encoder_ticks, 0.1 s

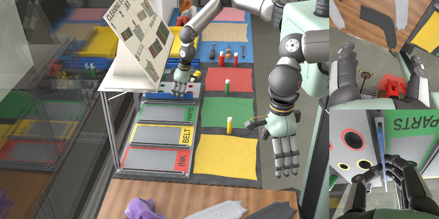R joints 93 68 -115 107 -60 -17 55, 508 -407 77, 23 -7 -97, 32 95 1, 0, tips 0 -10 144, 23 7 146, 0 8 147, -23 8 146. L joints 2 131 8 124 -71 38 -138, 380 411 376, 0 0 -100, 0 -100 0, 126, tips 0 76 145, 23 -74 147, 0 -74 147, -23 -74 147. Torso joints 776. Base. Camera 765 1136 1097, -10 -81 -58, -98 17 -7
3106,2821,741,3267,1367,1858,2671,0,0,-10,144,23,7,146,0,8,147,-23,8,146,2068,3535,2138,3455,1236,2481,483,126,0,76,145,23,-74,147,0,-74,147,-23,-74,147,776,0,0,2048

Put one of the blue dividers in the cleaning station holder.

3099,2819,739,3267,1374,1850,2671,0,0,11,133,23,-4,140,0,-5,141,-23,-3,141,2068,3535,2138,3455,1236,2481,483,126,0,76,145,23,-74,147,0,-74,147,-23,-74,147,776,0,0,2048
